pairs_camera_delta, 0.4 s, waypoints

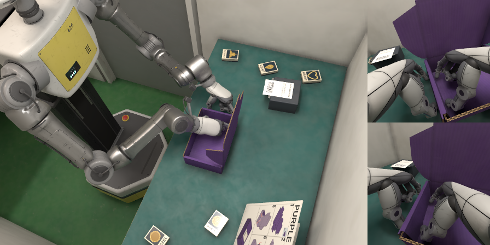R 141 2 1314, 31 -4 95, 92 28 -28, 43, tips 12 10 130, 16 91 132, 7 47 80, -11 43 71. L 154 -28 1325, 1 79 62, -95 -19 25, 43, tips 12 -10 131, 16 -91 132, 7 -47 80, -11 -43 71. Base. Camera 1188, -13 -47 -87

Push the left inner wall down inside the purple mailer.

R: position x=+5 y=-12 z=+6 rotation rx=+0.4 ry=+0.9 rz=+0.4 grip=-1 thumb thumb_x=-1 thumb_y=+0 thumb_z=+0 index index_x=+0 index_y=+0 index_z=+0 middle middle_x=+0 middle_y=+0 middle_z=+0 ring ring_x=+0 ring_y=+0 ring_z=+0 | L: position x=-3 y=+8 z=-3 rotation rx=-0.6 ry=-0.4 rz=-0.7 grip=-1 thumb thumb_x=+0 thumb_y=-1 thumb_z=-1 index index_x=+0 index_y=+0 index_z=+0 middle middle_x=+0 middle_y=+0 middle_z=+1 ring ring_x=+0 ring_y=+0 ring_z=+0 | base forward=+0 left=+0 turn_left=+0.0
